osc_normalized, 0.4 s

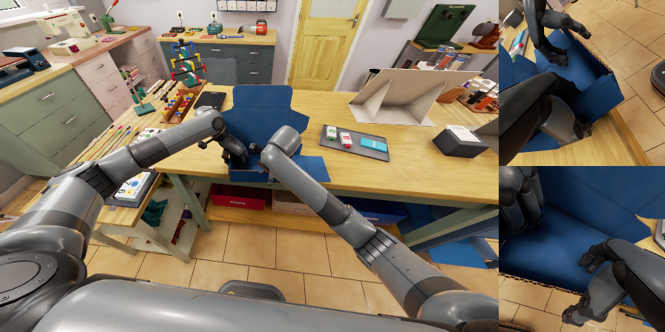R 525 -38 32, -30 8 -95, 93 -18 -31, 74, tips 17 0 123, 28 91 125, 6 90 124, -16 85 121. L 570 129 30, -1 15 -99, -4 99 15, 32, tips 17 -32 122, 26 -79 124, 6 -83 124, -15 -79 121. Base. Head 7 50. Camera 127 9 562, 63 7 -77, 11 -99 0

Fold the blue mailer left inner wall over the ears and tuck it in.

[-0.038, -0.017, -0.104, -0.005, 0.073, 0.000, -0.48, 0.000, 0.000, 0.000, 0.002, -0.006, -0.002, 0.000, 0.000, 0.000, -0.001, -0.006, 0.000, -0.024, -0.006, 0.000, 0.007, 0.000, -0.006, 0.69, 0.002, -0.034, -0.011, 0.000, 0.019, 0.000, 0.000, 0.015, 0.000, 0.000, 0.008, 0.000, 0.000, 0.000, 0.000, 0.000, 0.000]
